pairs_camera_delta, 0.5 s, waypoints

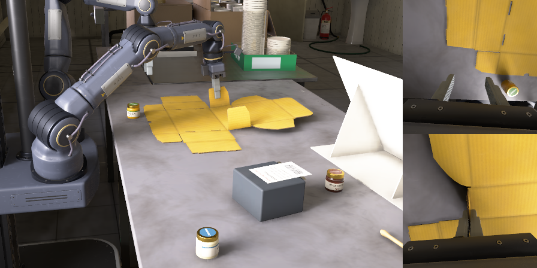R 55 -138 1771, 10 92 38, 23 35 -91, 2. L -187 -227 1787, -1 96 28, 23 28 -93, 60. Base. Camera 532, 2 -94 -35

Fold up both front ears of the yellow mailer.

R: position x=-3 y=-17 z=-12 rotation rx=-0.2 ry=+0.0 rz=-0.3 grip=+22 | L: position x=+0 y=+0 z=+0 | base forward=+0 left=+0 turn_left=+0.0
